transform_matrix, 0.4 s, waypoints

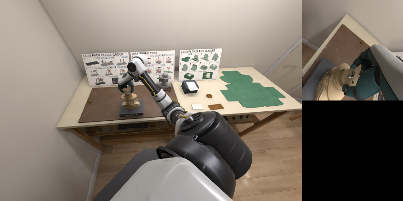R 491 -279 225, 1 -2 -100, 65 76 -1, 24, tips 15 18 124, 15 70 125, 6 44 67, -10 41 59, -21 41 53. Base. Head -45 50. Camera 46 -59 694, 45 -45 -77, -71 -71 0
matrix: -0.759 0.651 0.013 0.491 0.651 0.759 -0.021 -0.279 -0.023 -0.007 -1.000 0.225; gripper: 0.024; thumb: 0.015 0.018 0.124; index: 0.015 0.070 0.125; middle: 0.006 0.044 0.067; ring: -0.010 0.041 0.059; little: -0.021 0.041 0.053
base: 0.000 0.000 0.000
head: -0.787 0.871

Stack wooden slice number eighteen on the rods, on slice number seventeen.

matrix: -0.759 0.651 -0.013 0.491 0.651 0.759 0.004 -0.280 0.013 -0.005 -1.000 0.214; gripper: 0.009; thumb: 0.015 0.023 0.123; index: 0.015 0.064 0.124; middle: 0.006 0.044 0.066
head: -0.786 0.872
